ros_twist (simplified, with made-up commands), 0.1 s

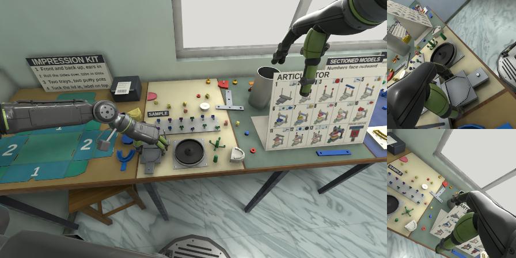R 446 -131 359, -1 0 -100, 96 27 -1, 96, tips 15 -12 123, 24 105 124, 6 106 125, -10 40 69, -21 38 63. L 406 225 16, 0 0 -100, -21 98 0, 69, tips 15 -4 124, 23 -88 125, 7 -88 125, -10 -43 56, -22 -42 51. Base. Camera 98 14 558, 63 11 -77, 17 -98 0

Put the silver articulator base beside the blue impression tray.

right_twist: {linear: {x: 0.000, y: 0.000, z: 0.000}, angular: {x: 0.00, y: 0.00, z: 0.00}}
right_gripper: {position: 0.096}
right_thumb: {thumb_x: 0.000, thumb_y: 0.000, thumb_z: 0.000}
right_index: {index_x: 0.000, index_y: 0.000, index_z: 0.000}
right_middle: {middle_x: 0.000, middle_y: 0.000, middle_z: 0.000}
right_ring: {ring_x: 0.000, ring_y: 0.000, ring_z: 0.000}
right_little: {little_x: 0.001, little_y: -0.001, little_z: -0.010}
left_twist: {linear: {x: 0.000, y: 0.000, z: 0.000}, angular: {x: 0.00, y: 0.00, z: 0.00}}
left_gripper: {position: 0.065}
left_thumb: {thumb_x: -0.010, thumb_y: 0.081, thumb_z: 0.000}
left_index: {index_x: 0.000, index_y: -0.040, index_z: 0.000}
left_middle: {middle_x: 0.000, middle_y: -0.044, middle_z: 0.009}
left_ring: {ring_x: 0.000, ring_y: 0.000, ring_z: 0.000}
left_little: {little_x: 0.000, little_y: 0.000, little_z: 0.000}
cmd_vel: {linear: {x: 0.000, y: 0.000}, angular: {z: 0.00}}
